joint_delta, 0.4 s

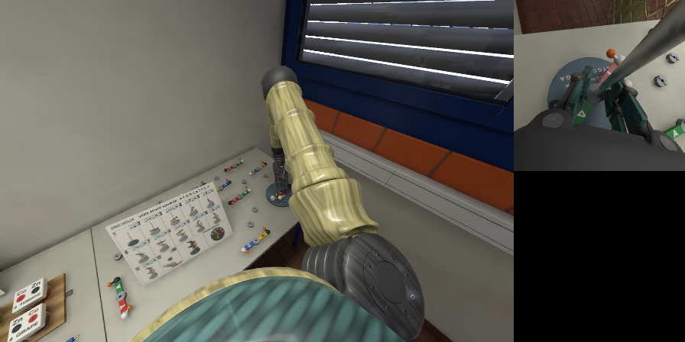R joints 112 30 -23 83 7 -66 -13, 517 -623 81, -54 34 -77, 54 84 0, 31. Torso joints 788. Base. Head -42 43. Camera 111 -56 841, 54 -49 -68, -67 -74 0

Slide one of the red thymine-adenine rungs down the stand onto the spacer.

R499501500499500499500491 B500500500
